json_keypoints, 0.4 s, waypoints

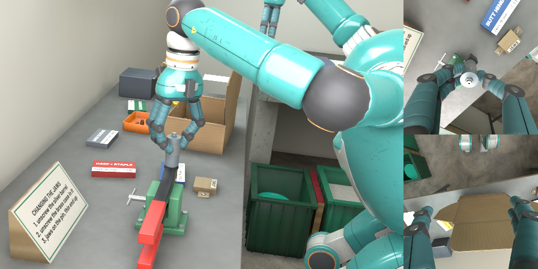R 364 -76 280, 0 0 -100, 0 100 0, 126, tips 0 -75 146, 12 74 147, -12 74 147. L 471 407 140, 1 0 -100, -73 -69 -1, 17, tips 0 17 145, 12 -17 146, -12 -16 146. Base. Camera 261 1222 480, 18 -92 -35, -97 -23 10
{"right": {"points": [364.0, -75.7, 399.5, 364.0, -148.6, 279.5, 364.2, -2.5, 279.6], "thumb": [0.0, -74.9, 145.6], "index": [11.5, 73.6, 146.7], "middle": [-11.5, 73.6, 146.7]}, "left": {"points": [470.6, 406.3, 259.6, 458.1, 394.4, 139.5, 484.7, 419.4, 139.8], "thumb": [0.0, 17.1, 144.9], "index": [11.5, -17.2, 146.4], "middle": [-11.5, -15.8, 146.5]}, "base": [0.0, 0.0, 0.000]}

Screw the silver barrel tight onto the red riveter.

{"right": {"points": [364.2, -75.9, 399.3, 364.1, -148.8, 279.2, 364.4, -2.8, 279.4]}, "left": {"points": [470.1, 408.0, 259.5, 460.2, 409.6, 139.4, 482.0, 406.0, 139.6], "thumb": [0.0, -1.5, 136.5], "index": [11.5, -2.9, 140.5], "middle": [-11.5, -1.0, 140.4]}, "base": [0.1, 0.0, 0.000]}
